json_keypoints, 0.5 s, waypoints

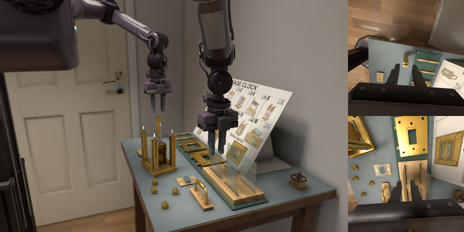R 506 -127 102, 0 0 -100, 100 2 0, 20. L 431 267 136, 0 0 -100, 100 10 0, 30. Base. Camera 168 -739 411, 30 91 -28, 95 -32 0
{"right": {"points": [506.3, -127.2, 221.7, 486.2, -127.4, 101.7, 526.6, -126.7, 101.7]}, "left": {"points": [431.3, 267.2, 256.4, 455.9, 269.0, 136.3, 405.8, 264.2, 136.5]}, "base": [0.0, 0.0, 0.000]}

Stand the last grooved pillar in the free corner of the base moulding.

{"right": {"points": [506.5, -128.5, 222.2, 486.4, -128.5, 102.2, 526.8, -127.8, 102.2]}, "left": {"points": [430.6, 264.9, 213.3, 455.5, 266.6, 93.2, 405.3, 262.2, 93.3]}, "base": [-0.1, -0.1, 0.000]}
